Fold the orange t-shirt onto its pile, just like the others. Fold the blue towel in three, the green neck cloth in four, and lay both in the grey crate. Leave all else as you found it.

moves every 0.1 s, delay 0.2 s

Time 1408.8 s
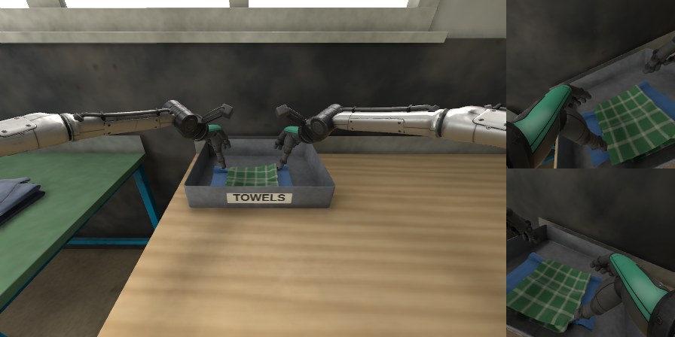C532 R522573392463592515501484599096t515491624i521602625m504603626r488602622l473598605e580519288 L476574393529594515499516401096t515509624i521397625m504397625r488397622l473401605e419522290 E500520

R519476502505501497500t500499500r500502500e510492493 L480476502505500501500r500499500
R519477502505501497500e510492492 L480477502505500501500
R519480502504500498500e510494492 L481480502505500501500
R518482501504500498500 L482482502504499501500
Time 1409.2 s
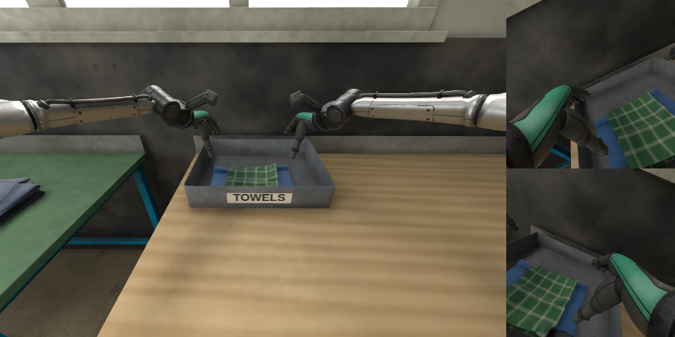C532 R531563393466591523501476597096t515488623i521606624m504606625r488607622l473601604e586515285 L468564395528593523499524403096t515513623i521394624m504394625r488393622l473399604e413519286 E500520

R516485501504501498500 L485485501503499501500
R513488501503501499500 L487487501503500501500
R508492501 L492492501
R503497500
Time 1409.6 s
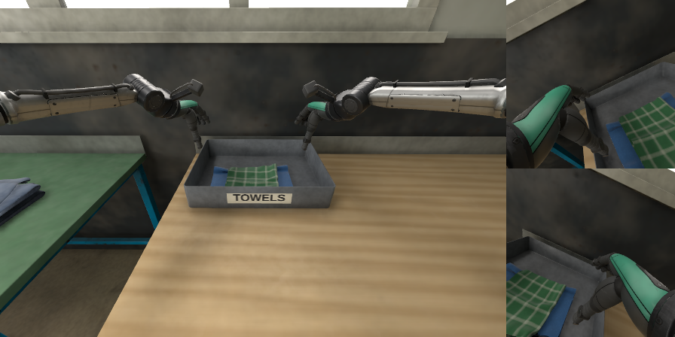C532 R539555394469590529502470595096t515488623i521606624m504606625r488607622l473601604e590512281 L460556396526592529499530405096t515513623i521394624m504394625r488393622l473399604e408517283 E500520

L500500500
hold
Lt501499500
Lt518489503i501493497m500497500r500499500
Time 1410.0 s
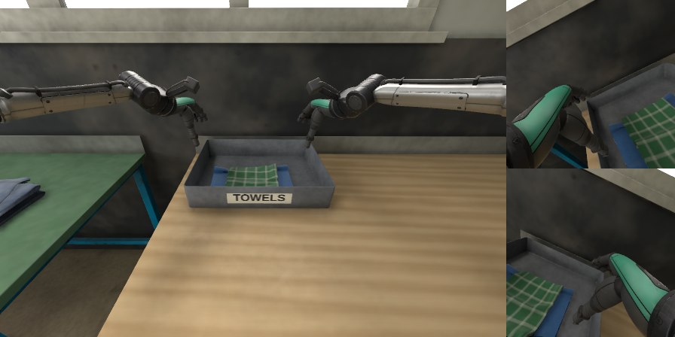C532 R540555394469590530502469595096t515488623i521606624m504606625r488607622l473601604e591512281 L459556396526592529499530405096t515513623i521394624m504394625r488393622l473399604e408517283 E500520

Lt546463498i502484493m500484497r499492497l499496498
Lt557434480i504472482m500470490r498484493l495490494
Lt536416460i504474481m501463481r497477488l491484488
Lt496422455m501476485r496476484l490485487
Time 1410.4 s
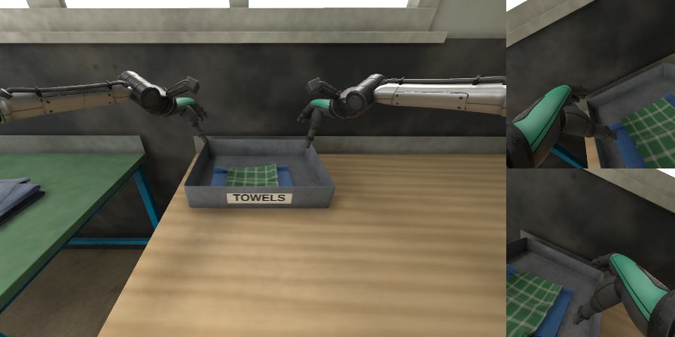C532 R540555394469590530502469595096t515488623i521606624m504606625r488607622l473601604e591512281 L459556396526592529499530405085t563476620i523377615m504376622r487384619l471395602e408517283 E500520

Lt481451470m500488491l492487486
Lt484478486i501496495m500493494r498490491l497496495
Lt491495499i501501500m500504503l499498497
Lt494506509i502510508m500552522r501524515l500508506
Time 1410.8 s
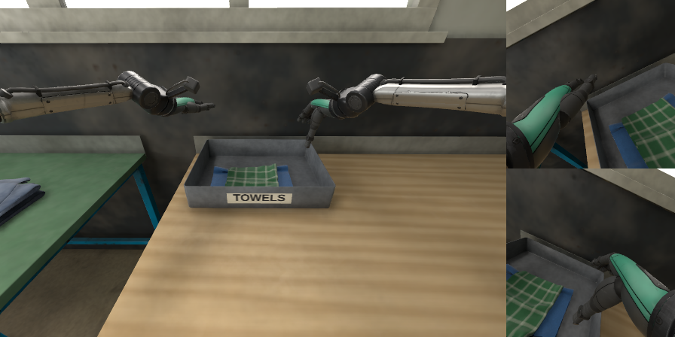C532 R539555394469590530502469595096t515488623i521606624m504606625r488607622l473601604e591512281 L459555396526592529499530405029t561399575i526360601m504349605r483360602l461380589e408517283 E500520

Lt489514515i502523518m501599501r505579514l505543515
Lt482520515i502526517m501594457r507599473l514575492
Lt479516510m500552443r506567443l515568458
Lt486509504i500509504m500511461r502521448l517529451
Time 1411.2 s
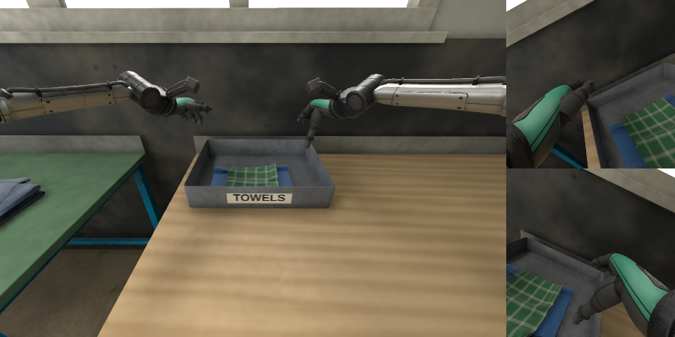C532 R539555394469590530502469595096t515488623i521606624m504606625r488607622l473601604e591512281 L459556396526592529499530405000t550408588i529376614m506432618r486419620l463413607e408517283 E500520

Lt495503500
Lt499502501m500499494l499499491
L500500499t500502501m500500498
L502505498499499502500t500502500
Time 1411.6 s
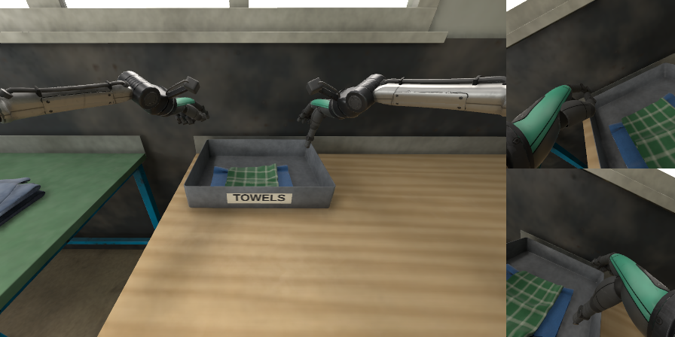C532 R539555394469590530502469595096t515488623i521606624m504606625r488607622l473601604e591512281 L459556396526592529499530405000t533420594i529390621m505460566r490462559l478463556e408517283 E500520

L504510497498499504500t500501500l501500499
L506514497497499506500
L506517496497498507500
L507519496497498507500
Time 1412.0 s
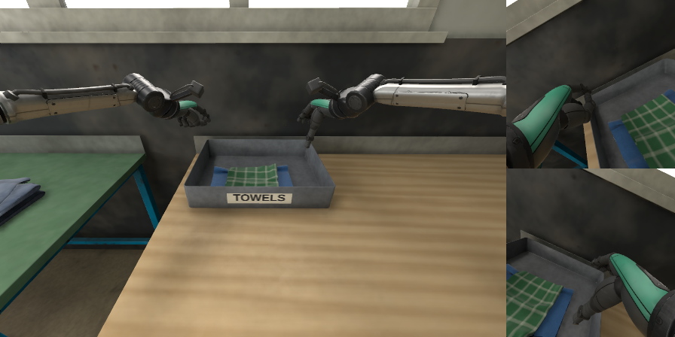C532 R539555394469590530502469595096t515488623i521606624m504606625r488607622l473601604e591512281 L460559395522594527499528404000t533422594i529390621m505460564r490462559l478463555e409516283 E500520

L507520496496498508500
L507522496495498508500e514499507
L507523497496498508500e515499508
L507524497496498509500e517501508
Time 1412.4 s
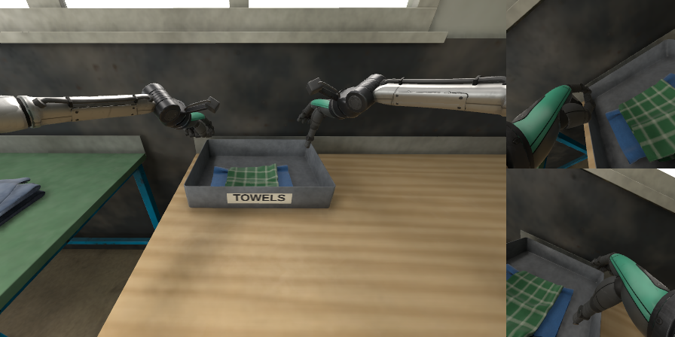C532 R539555394469590530502469595096t515488623i521606624m504606625r488607622l473601604e591512281 L463569393509597522499522402000t533422595i529390621m505460564r490462559l478463554e414516286 E500520

L506525497495498509500
L505523498496498508500
L505524498498498507500
L504523498499499506500
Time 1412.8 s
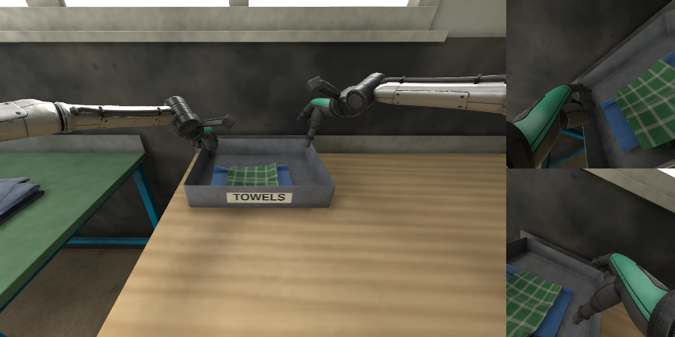C532 R539554394469590530502469595096t515488623i521606624m504606625r488607622l473601604e591512280 L465578392498599516499516401000t533422595i529390621m505460564r490462559l478463554e420517288 E500520

L503522499499499506500e509512506
L503521499499499506500e508514506
L503519499499499505500e508512505
L502516499499500504500e509506504
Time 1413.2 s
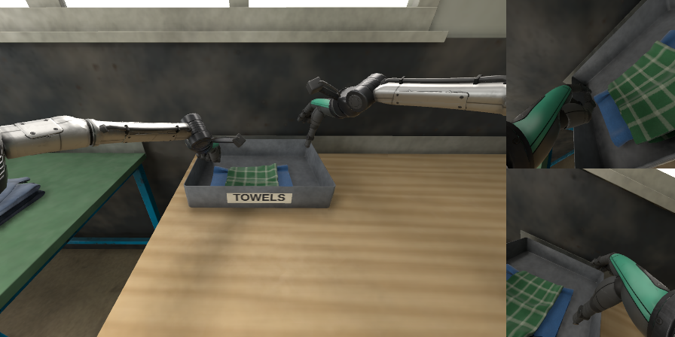C532 R539555394469590530502469595096t515488623i521606624m504606625r488607622l473601604e591512281 L466588392488598514499514401000t533422595i529390621m505460564r490462559l478463554e425521291 E500520

L502513499499500503500e507506503
L501507500e504503501
Le502501501
hold
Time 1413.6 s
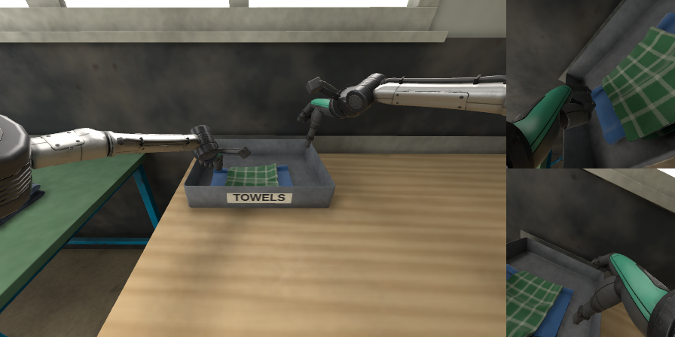C532 R539555394469590530502469595096t515488623i521606624m504606625r488607622l473601604e591512281 L467595391483598512499512401000t533422595i529390621m505460564r490462559l478463554e428525293 E500520

hold
hold
L500499499
L500501499
L500503500
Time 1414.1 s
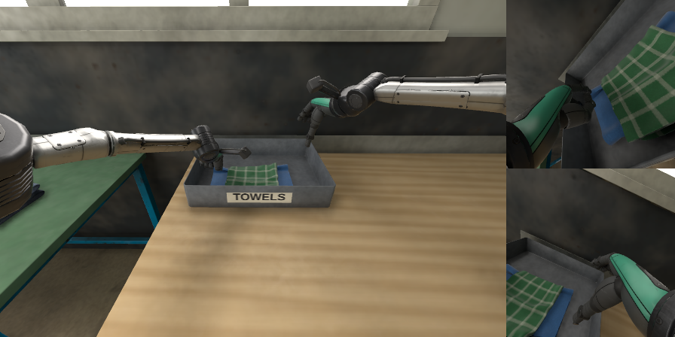C532 R539554394469590530502469595096t515488623i521606624m504606625r488607622l473601604e591512280 L467595391483598512499512401000t533422595i529390621m505460564r490462559l478463554e428525293 E500520

L500505500
L500505500
L500505499
L500505499
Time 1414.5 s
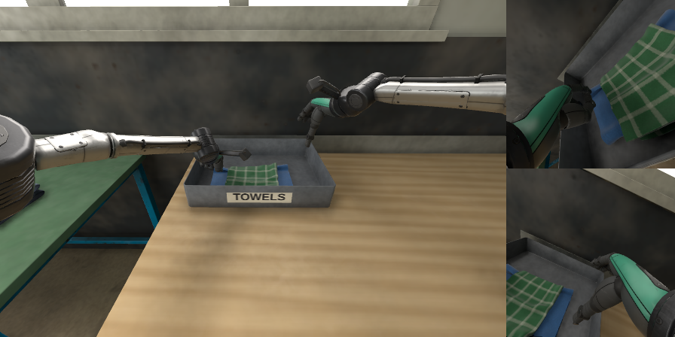C532 R539554394469590530502469595096t515488623i521606624m504606625r488607622l473601604e591512280 L467596391483598512499512401000t533422595i529390621m505460564r490462559l478463554e429525293 E500520

L499505499
L499505500
L500505500
L500505500
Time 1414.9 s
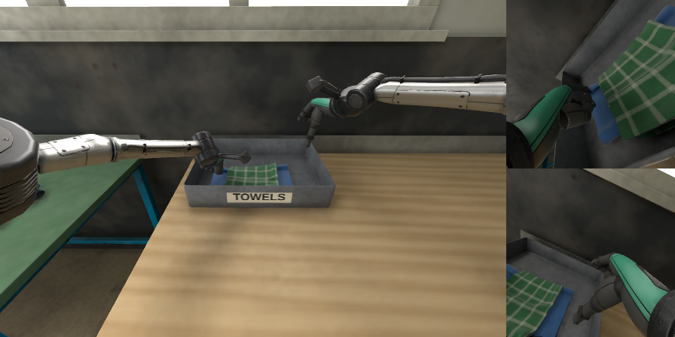C532 R539554394469590530502469595096t515488623i521606624m504606625r488607622l473601604e591512280 L466598391483598512499512401000t533422595i529390621m505460564r490462559l478463554e429526294 E500520

L500505499
L500506499e499507501
L500506499e498507500
L499505500e499507501
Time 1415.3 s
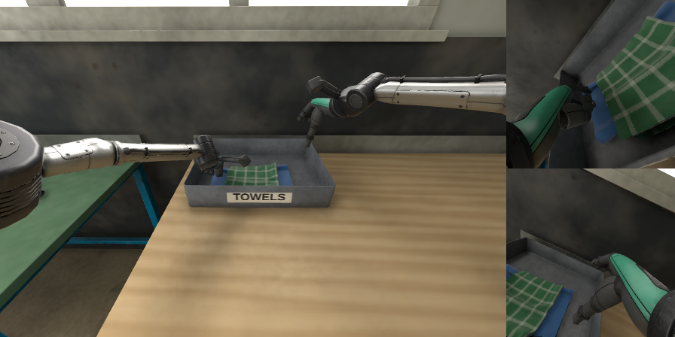C532 R539554394469590530502469595096t515488623i521606624m504606625r488607622l473601604e591512280 L467602391483598512499512401000t533422595i529390621m505460564r490462559l478463554e429529294 E500520

L500505500e500506501
L500505500
hold
hold
